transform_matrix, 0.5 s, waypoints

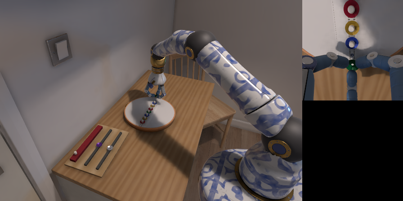R 577 -302 52, 0 1 -100, 92 -39 -1, 16, tips 0 -16 132, 13 6 131, -15 8 132. Base. Camera 204 462 626, 38 -72 -58, -88 -48 3
matrix: 0.386 0.923 -0.003 0.577 0.923 -0.386 0.008 -0.302 0.006 -0.006 -1.000 0.052; gripper: 0.016; thumb: 0.000 -0.016 0.132; index: 0.013 0.006 0.131; middle: -0.015 0.008 0.132
base: 0.000 0.000 0.000

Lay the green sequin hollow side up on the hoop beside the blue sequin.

matrix: 0.386 0.923 -0.002 0.575 0.923 -0.386 0.007 -0.299 0.006 -0.004 -1.000 0.026; gripper: 0.001; thumb: 0.000 -0.015 0.132; index: 0.011 0.005 0.130; middle: -0.012 0.006 0.130
